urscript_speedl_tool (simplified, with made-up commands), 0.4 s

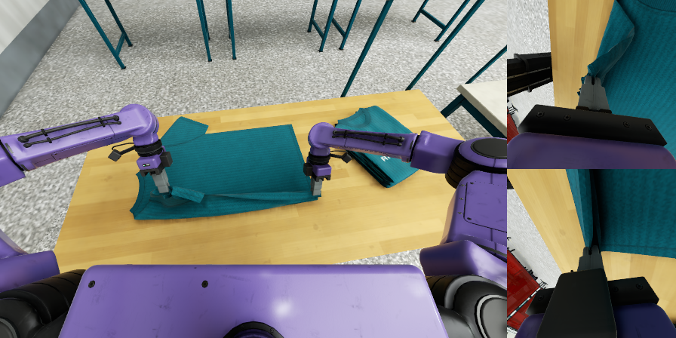R 226 640 276, 7 86 -50, -12 50 86, 3. L -281 546 247, 7 87 -49, -12 50 86, 3. Base. Head 0 60. Camera 1489, 0 87 50, 100 0 0

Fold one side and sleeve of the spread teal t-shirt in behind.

right: speedl(in_tool([0.035, -0.047, 0.028, -0.01, -0.02, -0.07]), a=5)
right: rq_move(250)
left: speedl(in_tool([0.036, -0.076, 0.044, -0.01, -0.03, -0.04]), a=5)
left: rq_move(252)
set_base([0.070, -0.001, -0.066])
set_head([0.00, 0.00])
